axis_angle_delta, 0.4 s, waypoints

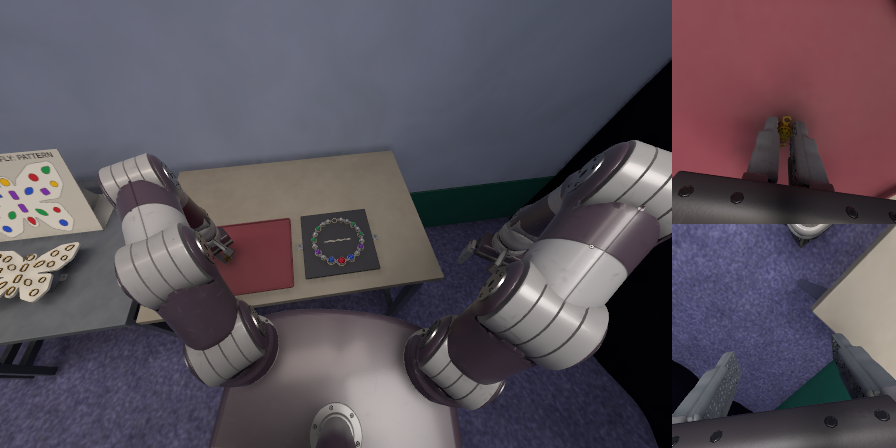R 326 -390 138, 0 0 -100, 43 91 0, 94. L 356 415 20, -1 -1 -100, -76 66 0, 15. Base. Camera 13 5 790, 55 4 -83, 7 -100 0

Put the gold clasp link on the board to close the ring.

right position: 0.0 0.0 0.0
left position: 0.3 -0.6 2.3; rotation: 0.00 0.02 -1.00 2.5; gripper: 1.2
